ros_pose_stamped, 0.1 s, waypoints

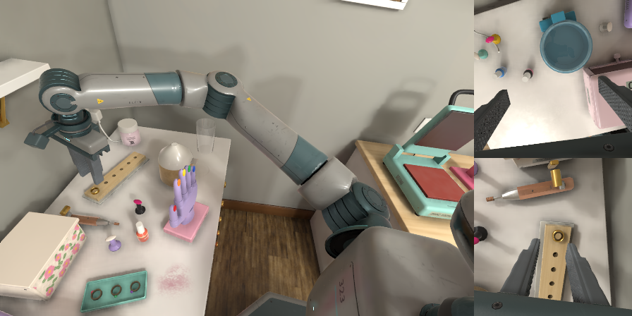R 751 -235 109, 14 -2 -99, 97 -20 14, 38. L 615 389 269, 0 0 -100, 0 -100 0, 128. Base. Camera 326 99 593, 7 -74 -67, -97 -20 12
right_pose: {position: {x: 0.7506, y: -0.2350, z: 0.1085}, orientation: {x: 0.773, y: 0.630, z: 0.048, w: 0.050}}
right_gripper: {position: 0.0380}
left_pose: {position: {x: 0.6147, y: 0.3893, z: 0.2692}, orientation: {x: 1.000, y: 0.000, z: -0.001, w: 0.001}}
left_gripper: {position: 0.1280}
base: {forward: 0.0000, left: 0.0000, turn_left: 0.000}

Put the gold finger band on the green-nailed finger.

right_pose: {position: {x: 0.7759, y: -0.2385, z: 0.0815}, orientation: {x: 0.760, y: 0.646, z: 0.051, w: 0.059}}
left_pose: {position: {x: 0.6144, y: 0.3895, z: 0.2690}, orientation: {x: 1.000, y: 0.000, z: -0.001, w: 0.001}}
base: {forward: 0.0000, left: -0.0001, turn_left: 0.000}
